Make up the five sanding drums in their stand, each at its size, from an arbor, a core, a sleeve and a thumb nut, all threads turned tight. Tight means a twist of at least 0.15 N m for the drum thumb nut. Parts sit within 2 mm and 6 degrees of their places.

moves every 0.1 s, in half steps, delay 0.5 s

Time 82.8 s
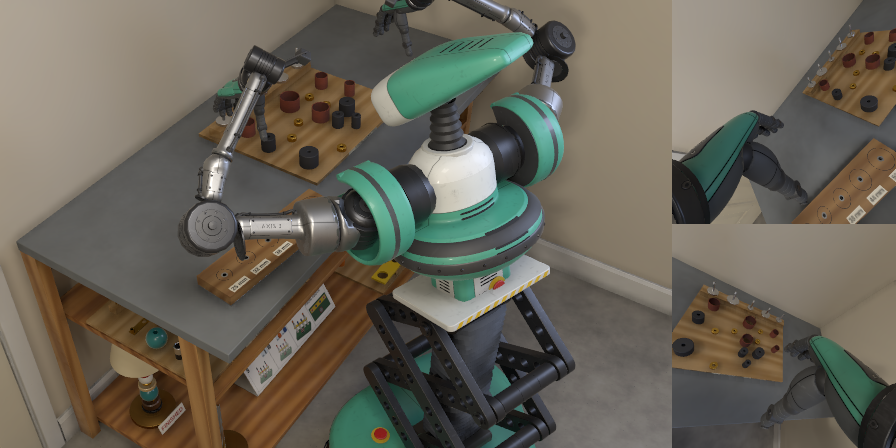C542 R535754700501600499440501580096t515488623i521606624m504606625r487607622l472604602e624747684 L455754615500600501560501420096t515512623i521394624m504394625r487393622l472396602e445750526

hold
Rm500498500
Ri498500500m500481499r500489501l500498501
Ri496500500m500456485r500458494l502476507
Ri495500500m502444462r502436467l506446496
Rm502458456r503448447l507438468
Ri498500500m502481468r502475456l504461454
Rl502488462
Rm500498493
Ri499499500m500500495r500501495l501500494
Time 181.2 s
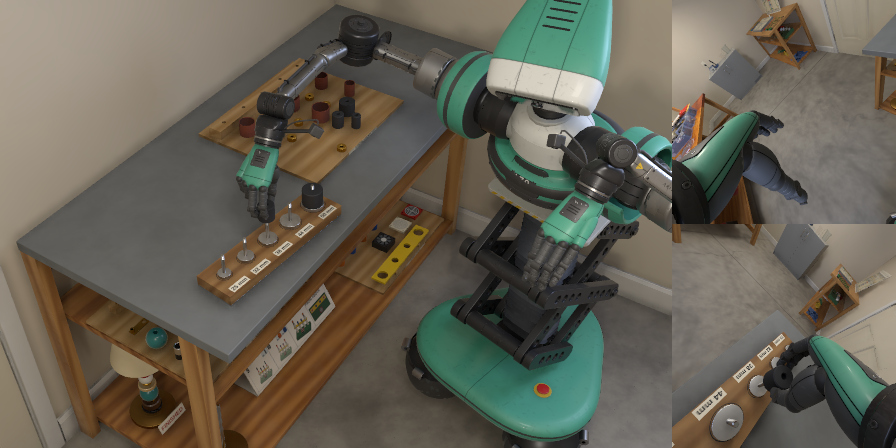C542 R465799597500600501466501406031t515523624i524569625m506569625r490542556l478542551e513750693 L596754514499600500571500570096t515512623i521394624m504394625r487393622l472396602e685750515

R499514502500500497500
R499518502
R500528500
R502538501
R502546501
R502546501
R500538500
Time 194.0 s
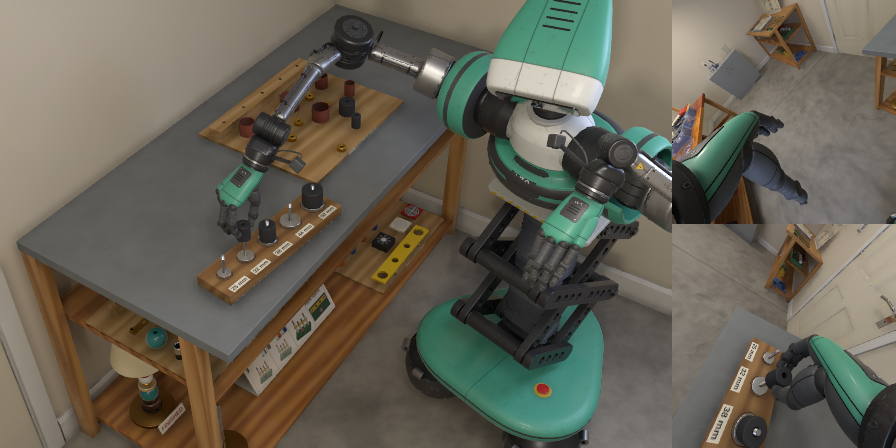C542 R454801583501600500429501429025t515527625i523567625m506567625r490543556l478541551e509741676 L596754514499600500571500570096t515512623i521394624m504394625r487393622l472396602e685750515

R502524501
hold
R500502500
hold
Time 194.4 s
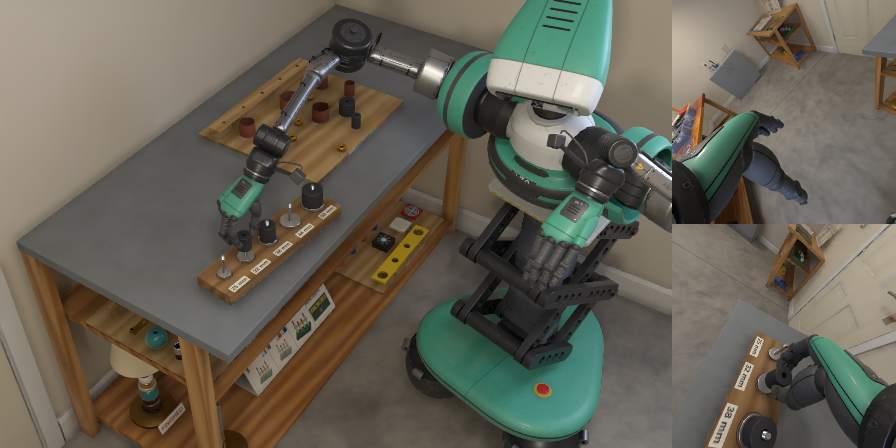C542 R454810583501600501429501429025t516527624i523567625m506567625r490543556l478541551e508743675 L596754514499600500571500570096t515512623i521394624m504394625r487393622l472396602e685750515

R500500500502500501500
hold
hold
hold
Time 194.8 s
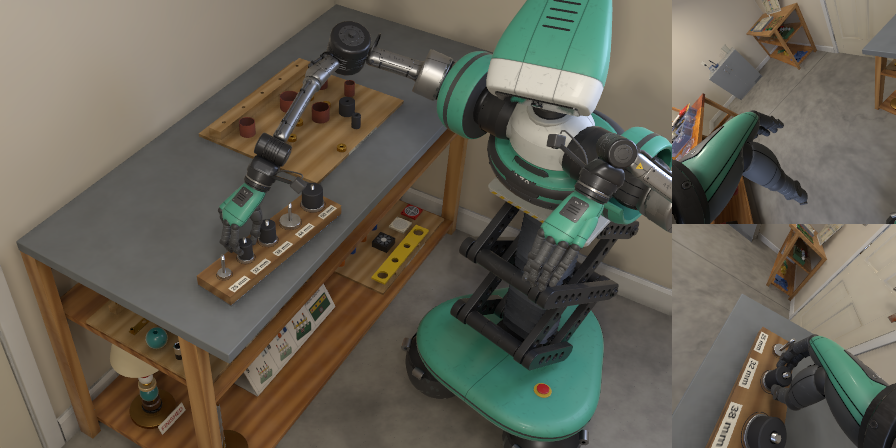C542 R454814583501600500429501429025t516527624i523567625m506567625r490543556l478541551e507744675 L596754514499600500571500570096t515512623i521394624m504394625r487393622l472396602e685750515

R500498500t500507498i500497499m500497499
Rt499500500i500499500m500499500
R500496500t500499500i500501500m500501500
Rt500499500i500502500m500502500
Rt500499500i500503500m500503500
R500494500t500498500i500503500m500503500
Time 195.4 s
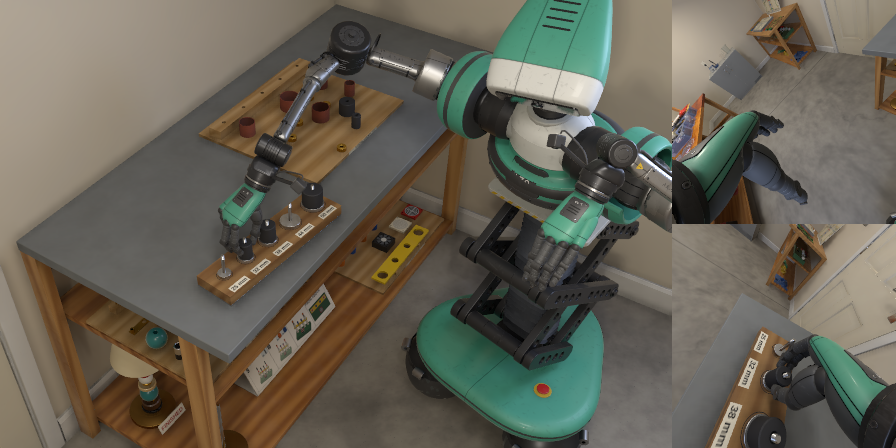C542 R454814583500600501429501429025t516527624i523567625m506567625r490543556l478541551e507744674 L596754514499600500571500570096t515512623i521394624m504394625r487393622l472396602e685750515

R502474501t500492500i500508500m500508500r500499504l500500502
R502452507t500487500i500513500m500512500l500499503
R511438528500496500500i500510500r500498507l501498506
R521438553500494500500e517512568
